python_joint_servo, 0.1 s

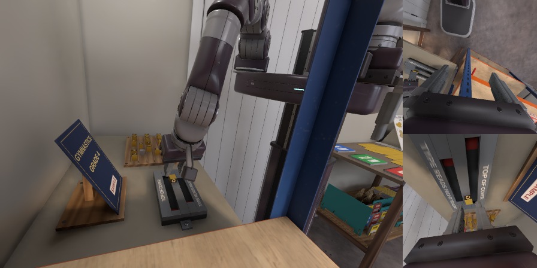R joints -29 71 14 68 -29 53 155, 445 -72 919, -11 -50 -86, 98 -22 0, 28. L joints 5 2 24 139 0 14 -5, 269 209 1111, 0 0 -100, 0 100 0, 94. Torso joints 881. Base. Camera 672 307 1166, -60 -74 -30, -79 60 11
right.servo_j([-0.509, 1.242, 0.236, 1.186, -0.506, 0.918, 2.700])
right.gripper.move(0.028)
left.servo_j([0.092, 0.040, 0.428, 2.432, -0.003, 0.237, -0.088])
left.gripper.move(0.094)
torso.move(0.881)
base.move(0.000, 0.000, 0.000)

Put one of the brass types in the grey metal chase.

right.servo_j([-0.509, 1.279, 0.232, 1.157, -0.503, 0.922, 2.695])
